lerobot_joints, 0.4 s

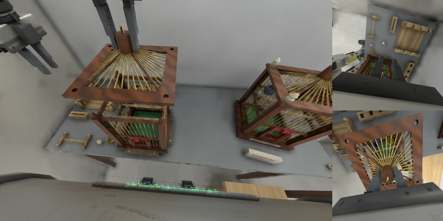R joints 122 -8 -90 69 -58 97 80, 370 114 435, 0 0 -100, -3 -100 0, 33. L joints 135 72 -124 100 -76 97 -67, 401 400 341, 0 0 -100, 100 -2 0, 24. Torso joints 428. Base. Head 4 55. Camera 112 6 550, 57 4 -82, 7 -100 0
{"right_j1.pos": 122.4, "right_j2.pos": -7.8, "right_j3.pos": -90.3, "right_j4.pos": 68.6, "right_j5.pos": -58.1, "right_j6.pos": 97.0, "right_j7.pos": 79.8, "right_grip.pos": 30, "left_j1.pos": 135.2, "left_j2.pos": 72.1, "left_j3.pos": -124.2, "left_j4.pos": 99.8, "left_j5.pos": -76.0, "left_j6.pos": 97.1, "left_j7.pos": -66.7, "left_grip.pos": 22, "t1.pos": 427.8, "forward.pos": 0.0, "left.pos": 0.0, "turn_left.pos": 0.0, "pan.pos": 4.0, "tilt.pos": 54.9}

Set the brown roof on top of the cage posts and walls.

{"right_j1.pos": 116.8, "right_j2.pos": -8.6, "right_j3.pos": -94.4, "right_j4.pos": 74.1, "right_j5.pos": -62.1, "right_j6.pos": 89.2, "right_j7.pos": 83.1, "right_grip.pos": 21, "left_j1.pos": 135.2, "left_j2.pos": 72.1, "left_j3.pos": -124.2, "left_j4.pos": 99.8, "left_j5.pos": -75.9, "left_j6.pos": 97.1, "left_j7.pos": -66.7, "left_grip.pos": 22, "t1.pos": 428.0, "forward.pos": -0.1, "left.pos": -0.1, "turn_left.pos": 0.0, "pan.pos": 4.0, "tilt.pos": 54.9}
